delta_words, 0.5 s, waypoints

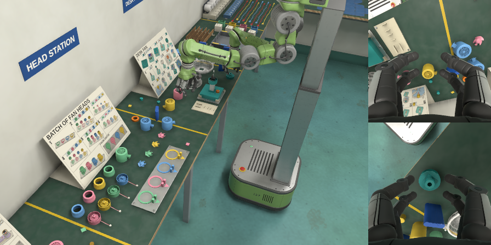R 344 1138 1917, 0 100 0, -92 0 -38, 53, tips 18 -35 147, 18 35 147, -18 34 147, -18 -35 147. L 40 1006 1473, 0 100 0, -69 0 -72, 39, tips 19 28 146, 18 -28 146, -18 -28 146, -18 28 146. Base. Camera 1197, 2 64 77, 100 -3 0

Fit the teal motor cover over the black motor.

R right 0 close 1t500500500i500500500m500500500r500500500 L left 4 down 42 near 17 cw 3 open 1t500500500i500500500m500499500r500500500 B500500500
